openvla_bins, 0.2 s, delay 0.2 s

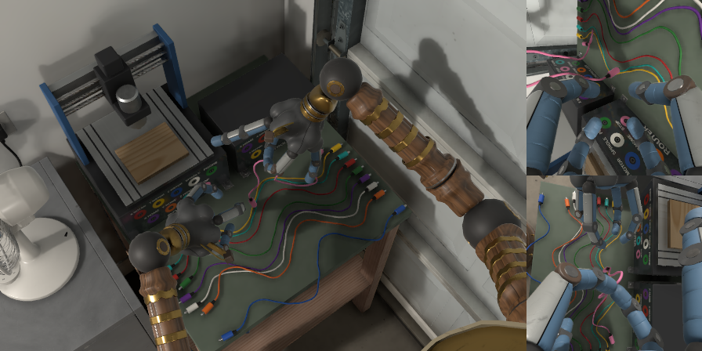R 7 -33 1409, -50 54 68, 2 -78 63, 0, tips 0 -8 164, 124 0 174, 0 6 165, -115 0 177. L -96 86 1502, 46 -23 86, 33 94 8, 61, tips 0 41 179, 40 0 179, 0 -40 179, -40 0 179. Base. Camera 2301, -3 -50 -87

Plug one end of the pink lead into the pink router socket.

128 128 128 128 128 128 0 128 128 128 128 128 128 128 128 128 128 128 128 128 128 128 128 128 128 81 128 128 128 128 128 128 128 128 128 128 128 128 128 128 128
